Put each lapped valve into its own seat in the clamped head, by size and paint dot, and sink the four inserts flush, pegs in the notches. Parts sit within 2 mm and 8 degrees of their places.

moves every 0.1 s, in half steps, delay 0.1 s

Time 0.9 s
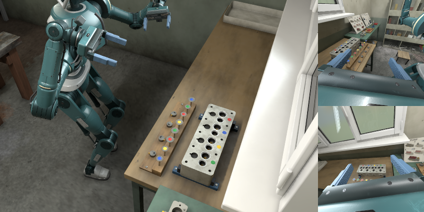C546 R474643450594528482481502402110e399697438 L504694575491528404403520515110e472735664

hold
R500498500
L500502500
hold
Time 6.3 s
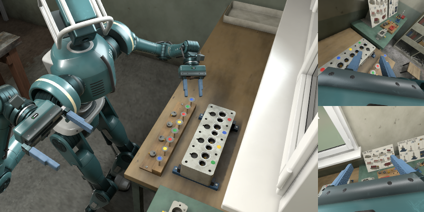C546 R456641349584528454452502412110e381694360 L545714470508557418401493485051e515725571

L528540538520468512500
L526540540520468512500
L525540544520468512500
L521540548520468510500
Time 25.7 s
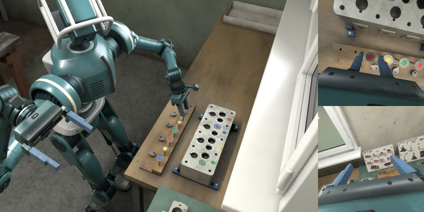C546 R456641349584528454452502412110e381694360 L540761491528595486455500411043e515723573

hold
L500508500502500502497
L500516500
L500520500
L498518498
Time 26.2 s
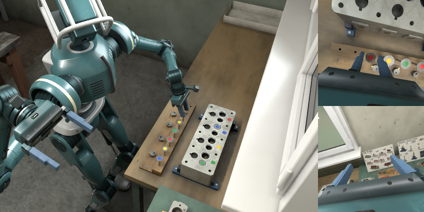C546 R456641349584528454452502412110e381694360 L540763491527595487455500411040e515724573

L498510498
L500504500
hold
L500500500500500500493
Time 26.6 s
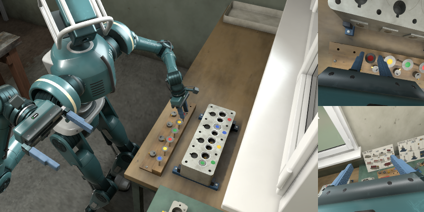C546 R456641349584528454452502412110e381694360 L540765491527595487455500411040e514724573

L500500500
L500500500500500500493
hold
L500500500500500500493
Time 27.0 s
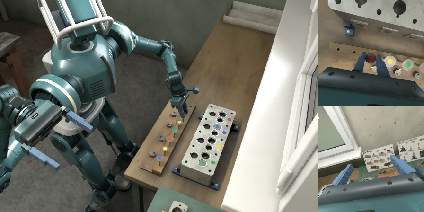C546 R456641349584528454452502412110e381694360 L540765491527595487455500411031e514724573

hold
L500500500500500500493
L500500500500500500504
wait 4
L500490500
L500478500
L500464500
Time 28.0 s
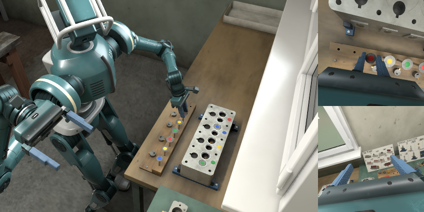C546 R456641349584528454452502412110e381694360 L540764491527595486455500411030e514724573

L500454500
L500442500
L502432500
L512420496
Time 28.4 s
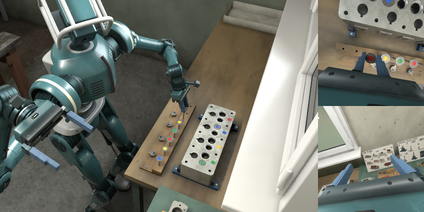C546 R456641349584528454452502412110e381694360 L540754491527595486455500411030e517722572

L530414490e534458476
L558428483e538450470
L582450477
L596474471
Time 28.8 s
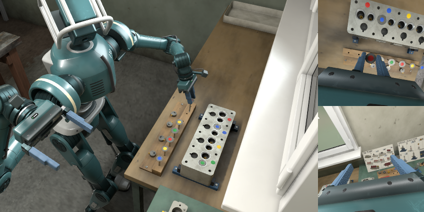C546 R455641349584528454452502412110e381694360 L548738489527595487455500411030e523714567

L602490469
L606500469
L604502469498500498500
L590510473
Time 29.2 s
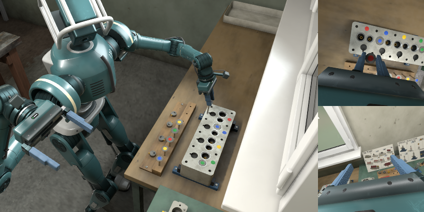C546 R456641349584528454452502412110e381694360 L572735482526596486455500411030e530710554

L572516479
L544522486
L520522494
L504516500
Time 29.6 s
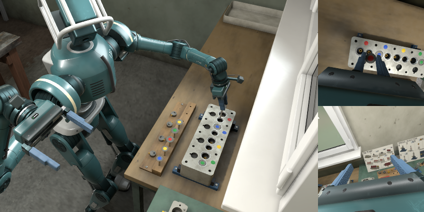C546 R456641349584528454452502412110e381694360 L582739479527595486455500411030e531709549

hold
L500502500
hold
L500502500
L500510500
L500518500
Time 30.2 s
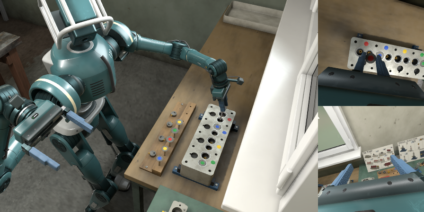C546 R456641349584528454452502412110e381694360 L582740478527595486455500411030e531710549

L500526500
L500528500
L500524500
L500522500
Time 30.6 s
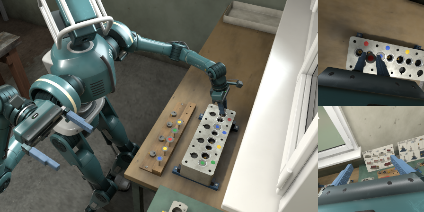C546 R456641349584528454452502412110e381694360 L583745478527595486455500411030e530712549

L500530500
L500542500
L500548500
L500548500
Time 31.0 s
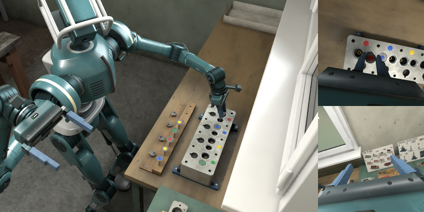C546 R456641349584528454452502412110e381694360 L583751479527595486455500411030e529714550

L500536500
L500522500
L500510500
L500504500
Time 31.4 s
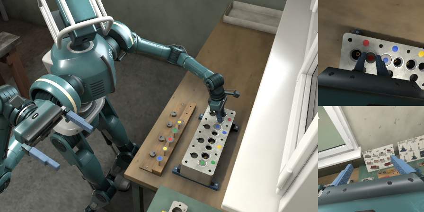C546 R456641349584528454452502412110e381694360 L583759479527595486455500411030e528717550

hold
hold
L500500500500500500510
hold
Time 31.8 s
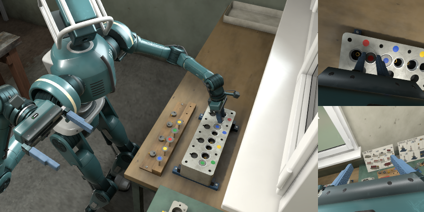C546 R456641349584528454452502412110e381694360 L583760479527595486455500411030e528717550

hold
hold
L500494500500500500508
L498482500
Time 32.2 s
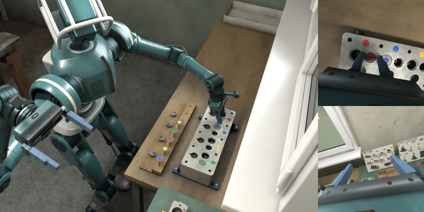C546 R456641349584528454452502412110e381694360 L583759479527595486455500411048e528717550

L484470500500504500500
L460462500500508500500
L432466499500510500500
L404482499500512500500
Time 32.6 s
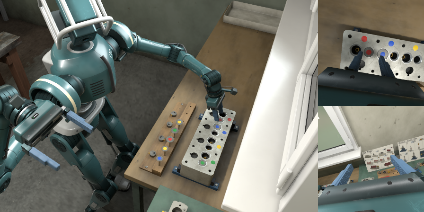C546 R456641349584528454452502412110e381694360 L577753478527595485452500412048e528716552

L388496499500512500500
L382502499500512500500
L382504499500512500500
L384504499500512500500
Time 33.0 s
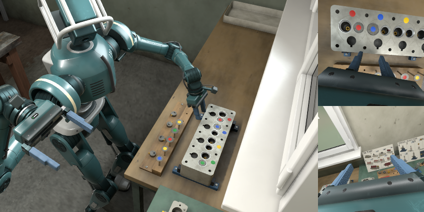C546 R456641349584528454452502412110e381694360 L554752478527595482444500417048e525718559

L396514499500512500500
L420534499500510502500
L450546499500508502500
L478540500
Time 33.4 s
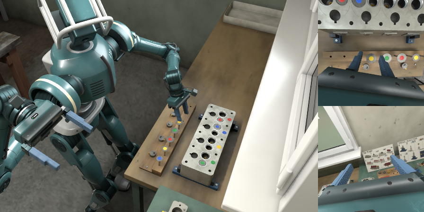C546 R456641349584528454452502412110e381694360 L535756478525595480438500421048e522721562

L494526500
hold
hold
hold
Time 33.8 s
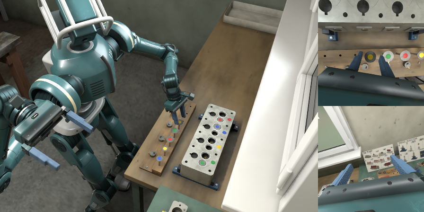C546 R456641349584528454452502412110e381694360 L533761478525595480437500422048e520724563

hold
L500508500500500500497
L500516498500500500497
L500520498
L502518500
L500512500
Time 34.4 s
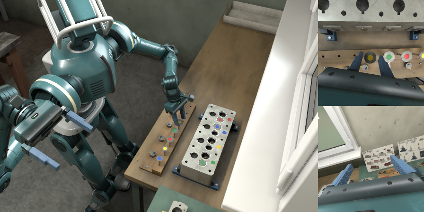C546 R456641349584528454452502412110e381694360 L534764478525595480437500422045e519725563

hold
hold
L500500500500500500493
hold
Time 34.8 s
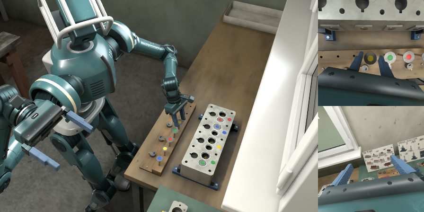C546 R456641349584528454452502412110e381694360 L534765478525595480437500422045e519725563

L500500500500500500493
hold
L500500502500500500493
hold
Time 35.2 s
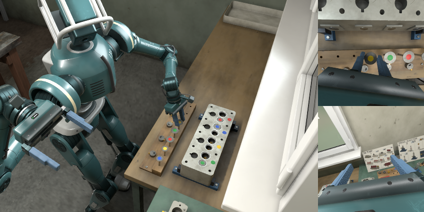C546 R456641349584528454452502412110e381694360 L534765478525595480437500422036e519725563

hold
hold
L500490500
L500478500
L500464498
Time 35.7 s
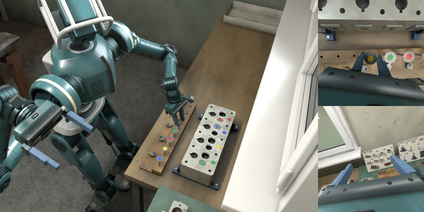C546 R456641349584528454452502412110e381694360 L534765478525595480437500422036e519725564

L500454498
L502440500
L502430500
L512416490
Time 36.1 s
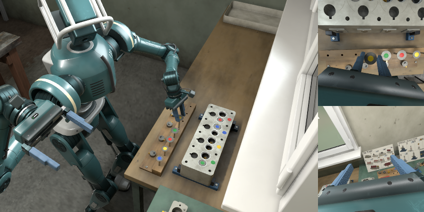C546 R456641349584528454452502412110e381694360 L534755478525595480437500422036e521722562

L524412476e534456460
L546428457e539450448
L567452441e533460438
L577478431
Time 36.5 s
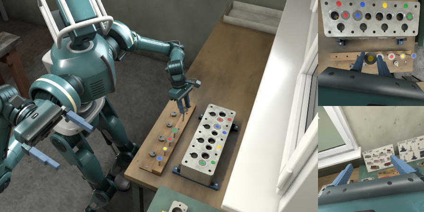C546 R455641349584528454452502412110e381694360 L541737471525595480437500422036e530712551

L581492427
L583500425
L583502427
L573508437
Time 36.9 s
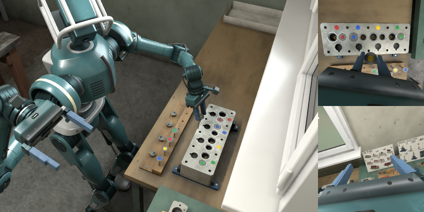C546 R456641349584528454452502412110e381694360 L555735458524595480437500422036e532709539

L559516449
L536522468
L516522486
L504516498
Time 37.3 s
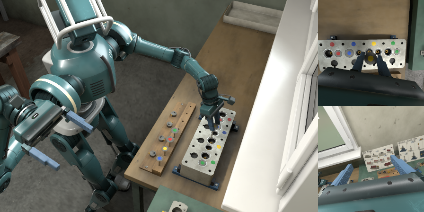C546 R456641349584528454452502412110e381694360 L568738447524595480437500422036e532707528

hold
L500502500
hold
L500502500
L500510500
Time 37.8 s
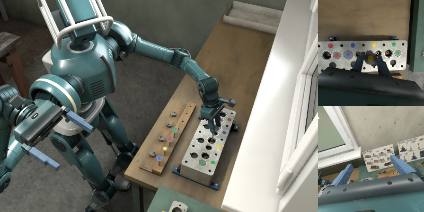C546 R456641349584528454452502412110e381694360 L568740447525595480437500422036e532708528

L500518500
L500526500500500502500
L500528500
L500524500
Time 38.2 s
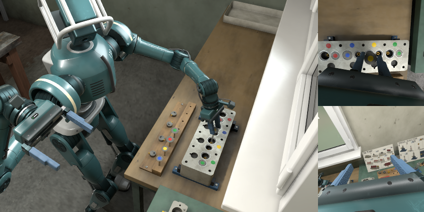C546 R456641349584528454452502412110e381694360 L568743447524595480437500422036e532709528

L500522500
L500530500
L500542500
L500548500
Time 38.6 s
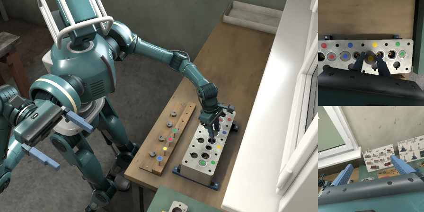C546 R456641349584528454452502412110e381694360 L568749447524595480437499422036e531711528

L500548500
L500536500
L498524500
hold
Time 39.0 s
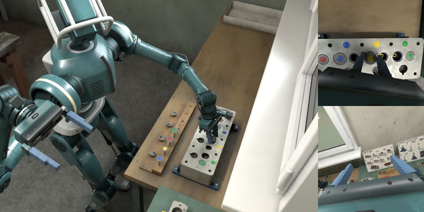C546 R456641349584528454452502412110e381694360 L568758447524595480437499422036e530715529

L500502500
hold
hold
L500500500500500500510
hold
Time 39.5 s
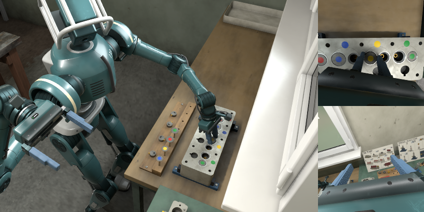C546 R456641349584528454452502412110e381694360 L568760447524595480437499422036e529716529

hold
hold
L500494500
L498484500
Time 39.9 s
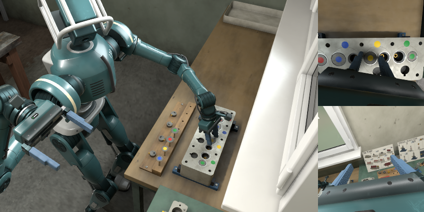C546 R456641349584528454452502412110e381694360 L568759447524595480437500422046e529716529

L488472504500502500500
L472462512500506498503
L446466525500508498500
L420482537500508498500
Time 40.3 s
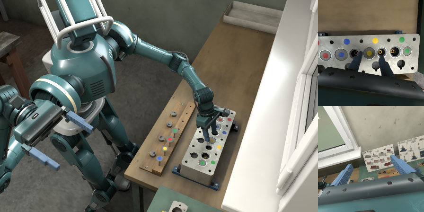C546 R456641349584528454452502412110e381694360 L564753448525595479435500424049e530714531

L404498543500508500500
L400502543500508500500
L400504543500508500500
L400504543500508500500
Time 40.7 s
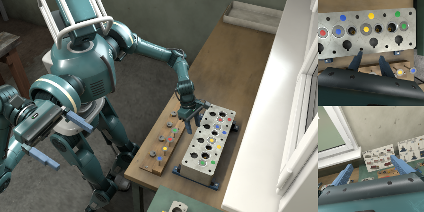C546 R456641349584528454452502412110e381694360 L542752458524594477430500428049e528718544

L414516539500508500500
L436536527500506500500
L462546516500506502500
L484540506
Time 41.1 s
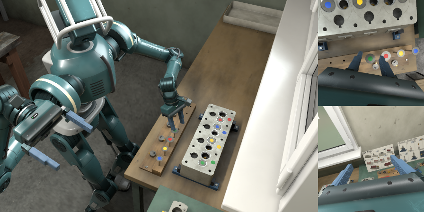C546 R456641349584528454452502412110e381694360 L528757464524594475427501431049e526721550

L496524502
L500510500
hold
hold
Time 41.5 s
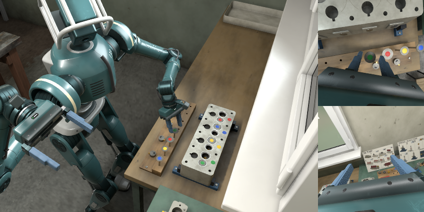C546 R456641349584528454452502412110e381694360 L527761464523594475426500432049e524723552

hold
L500508502500500500497
L500516502
L500522502
L500520500
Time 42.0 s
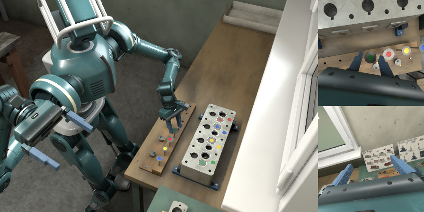C546 R456641349584528454452502412110e381694360 L527763465523594475426500432046e524724552

L500512500
hold
hold
L500500500500500500493
hold
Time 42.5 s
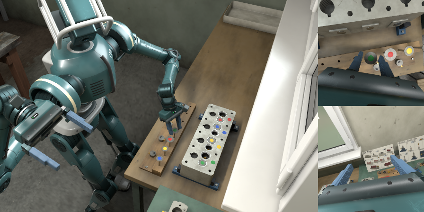C546 R456641349584528454452502412110e381694360 L527765465523594475426500432046e523725553

L500500500500500500493
L500500500500500500493
hold
hold
